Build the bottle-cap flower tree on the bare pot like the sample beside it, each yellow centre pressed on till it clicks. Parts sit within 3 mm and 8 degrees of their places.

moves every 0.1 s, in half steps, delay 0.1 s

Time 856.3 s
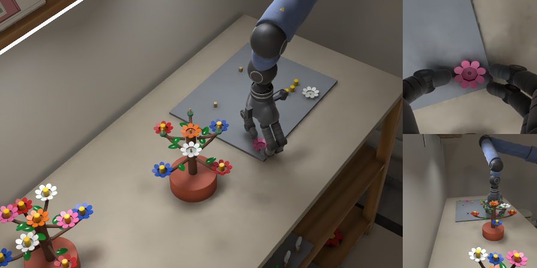C545 R532842581502600497550497413052t500461662i515537664m485537664e595707656

R501502497
hold
Rt500502497i500496496m500496496
Rt500511496i500488496m500488496
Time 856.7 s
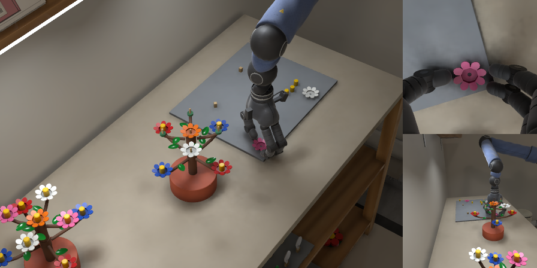C545 R532843581502600497550497413052t500462662i515537664m485537664e595708656

Rt500511497
Rt500509499i500490499m500490499
Rt500493503i500500499m500500499
Rt500499500i500495499m500495499
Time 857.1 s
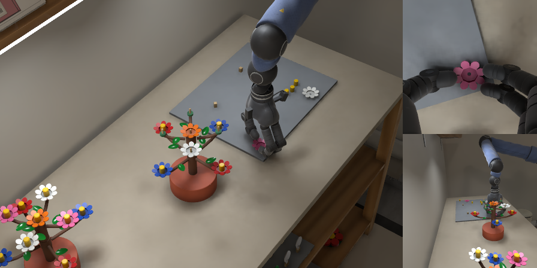C545 R532843581501600497550497413034t500470659i515527661m485527661e595708656

R499498498t500503498i500492499m500492499
R499492498i500492499m500492499
R501486497
R501480497
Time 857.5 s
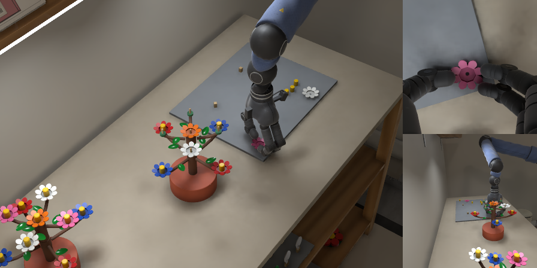C545 R532842581501600497550497413033t500468660i515524661m485523661e595708656

R501474497
R502472499e508482498
R502474499
R501484497
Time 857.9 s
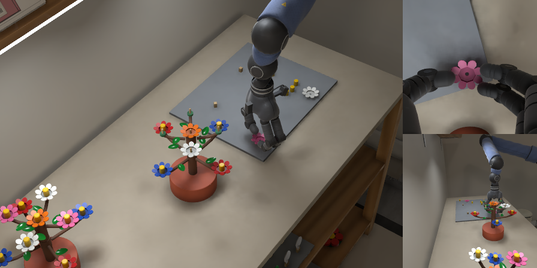C545 R532837581501600497550497413032t500467660i515523661m485522661e596705656

R501494497
hold
hold
R501484497
R500466496
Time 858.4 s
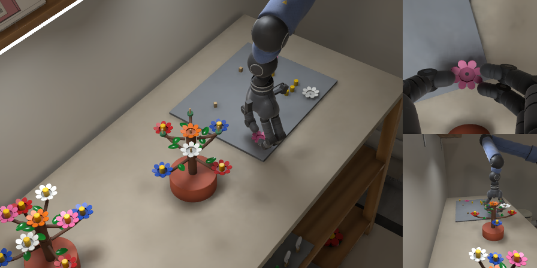C545 R532836581501600497550497413032t500467660i515523661m485522661e597703655

R495442494
R487424491502502499500
R475410485502504499500e503450479
R463408478500504500500e497450470
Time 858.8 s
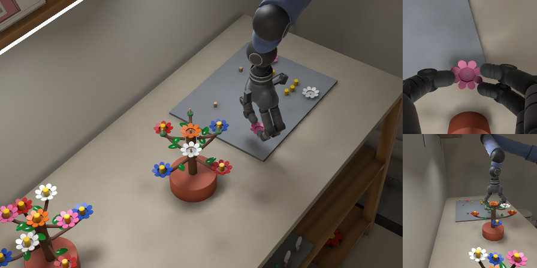C545 R530825580501600497549497413032t500467660i515523661m485522661e599697654

R451410472500504500500e490454465
R444418469502506499500e477462456
R435422464500506500500e470466450
R431430462500504500500e466470445
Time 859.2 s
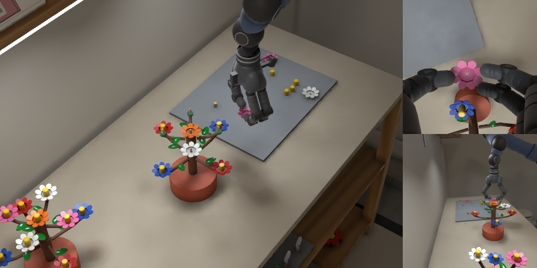C545 R520805575501600497546497411032t500467660i515523661m485522660e596686646

R428434459500504500500e460474439
R424440456500506500500e456478435
R420448456501506502500e455466419
R417454455501504502500e459458409
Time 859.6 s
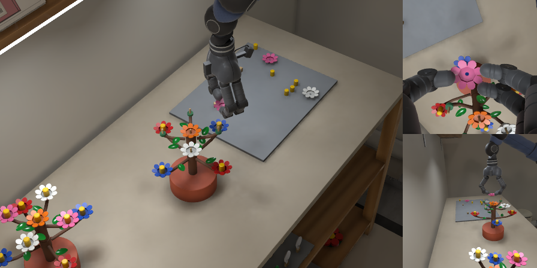C545 R504791566502600497542496410032t500467660i515523661m485522660e588679632

R414458454501504502500e455474409
R413466450501504502500
R411480451501506502500
R409490452
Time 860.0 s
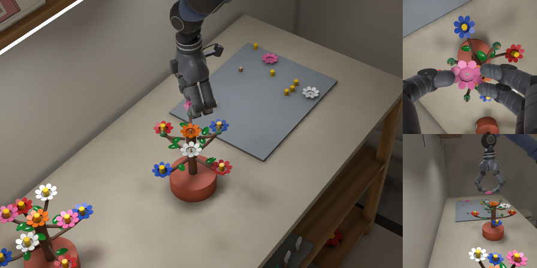C545 R484782557502600497539496408032t500467660i515523661m485522660e578673612

R418502457501502502500
R431512462
R454520473
R474522483
